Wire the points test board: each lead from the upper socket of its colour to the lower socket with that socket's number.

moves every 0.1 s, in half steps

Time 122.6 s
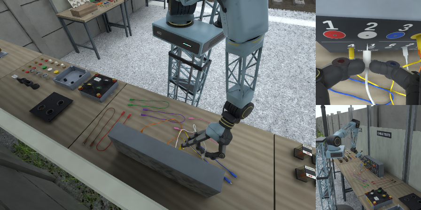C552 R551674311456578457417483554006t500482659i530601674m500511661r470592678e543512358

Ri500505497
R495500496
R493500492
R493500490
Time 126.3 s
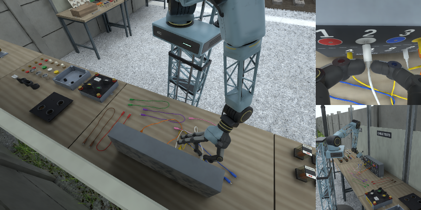C552 R549676308454578458419483556006t500483658i530624657m500513660r470625657e541514357

Rt500504500m500495500
R499500502t500504497i500498502m500492496r500499501
Rt500512492i500495504m500481488r500496504
Rt500519487i500493506m500472480r500492507
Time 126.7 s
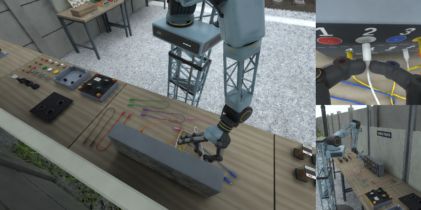C552 R549676308455579458419483556002t500484659i530622659m500509658r470623659e541514357

Ri500492506m500473481r500491507
R497498500i500492506m500476483r500492507
Ri500492506m500476484r500492506
R495498496i500492505r500492505
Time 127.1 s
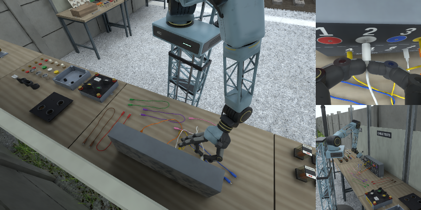C552 R549676308455579458419483556000t500485659i530613666m500508658r470613667e541514357

R493500492t500519488i500492505r500492505
R490500490i500492505r500493504
R488502486i500492505r500492504
R486502482i500492504r500492504
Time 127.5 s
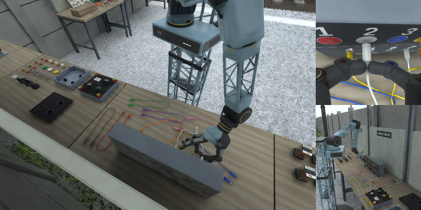C552 R548677308455579458419483556000t500485658i530603672m500508658r470603672e541515357

R483502479i500492504r500493504e498502499
R481500475i500493504r500493503
R479500471
R478498470
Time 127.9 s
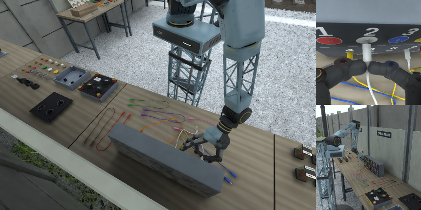C552 R548677308455579458418483555000t500486657i530596676m500509657r470595676e542515357

hold
hold
R479500479
R479502481
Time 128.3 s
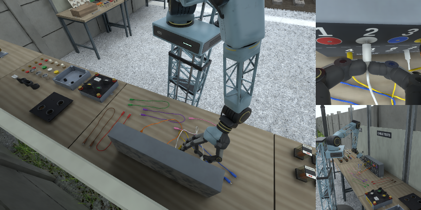C552 R548677308455579457418483555000t500486657i530595676m500509657r470595676e542515357

R480502480
R478502476
R477502475
R473504472
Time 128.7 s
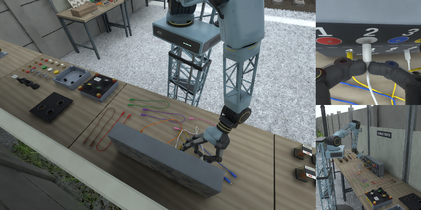C552 R548677308455579458418483555000t500486657i530595676m500509656r470595676e542515357

hold
R475502471
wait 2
R480500480t500515491i500502499m500478488r500503499
R486498489t500507496i500506497m500489496r500513493
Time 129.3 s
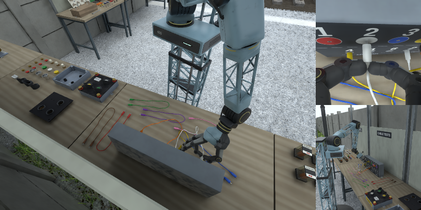C552 R548677308455578457418483555000t500486657i530595676m500509656r470595676e542515357

R490496493t500498500i500519489m500503502r500521488
R492496497t500495501i500527482m500508504r500526483
R496496499m500510504
R496498502t500496501i500514489m500509504r500511491
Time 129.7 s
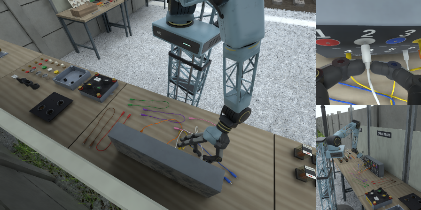C552 R547677308454578458419483556009t500482657i530619662m500515659r470620661e542515357

R502500504t500497501m500504501
Rm500501500
Rt500499501m500498500
Rt500501500
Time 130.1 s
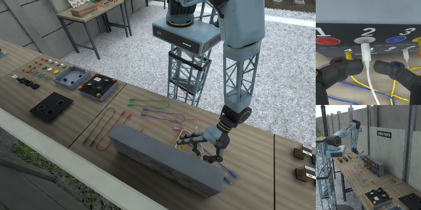C552 R548677308454578458419483556015t500479658i530624657m500518660r470624657e542515357

Rm500499500
R497498500
R500498500
hold
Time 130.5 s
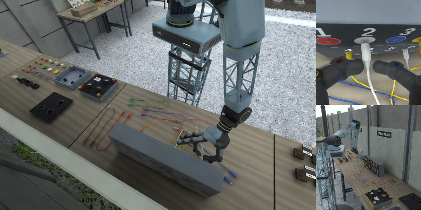C552 R548676308454578458419483556013t500481658i530625657m500517660r470624657e542514357

R502496501t500501500m500498500
R502494501t500505500m500495500
hold
R501498498m500495500
